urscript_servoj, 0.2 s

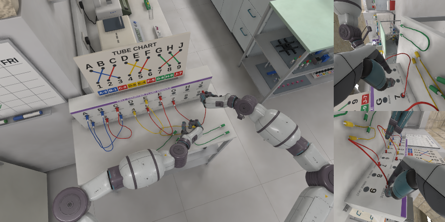R joints 131 64 -92 92 121 -30 -99, 917 -325 1043, 86 3 -51, -1 100 4, 0, tips 21 44 154, 24 72 156, 9 56 79. L joints 138 23 -102 111 31 -43 13, 789 -184 1011, 86 -3 -51, 0 100 -6, 8, tips 21 -38 153, 23 -78 155, 8 -54 93. Torso joints 306. Base. Camera 427 47 2002, 42 -13 -90, -29 -96 0
servoj([2.2889, 1.1186, -1.5983, 1.6111, 2.1072, -0.5186, -1.7225]) # right
rq_move(255) # right
set_thumb([0.021, 0.044, 0.154]) # right
set_index([0.024, 0.072, 0.156]) # right
set_middle([0.009, 0.056, 0.079]) # right
servoj([2.4077, 0.4089, -1.7719, 1.9316, 0.5330, -0.7508, 0.2331]) # left
rq_move(239) # left
set_thumb([0.021, -0.038, 0.153]) # left
set_index([0.023, -0.078, 0.155]) # left
set_middle([0.008, -0.054, 0.093]) # left
set_torso([0.306])
set_base([0.000, 0.000, 0.0000])

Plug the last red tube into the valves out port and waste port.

set_thumb([0.023, 0.053, 0.151]) # right
set_index([0.026, 0.063, 0.154]) # right
servoj([2.4094, 0.4091, -1.7716, 1.9317, 0.5352, -0.7507, 0.2323]) # left
rq_move(238) # left
set_index([0.023, -0.079, 0.155]) # left
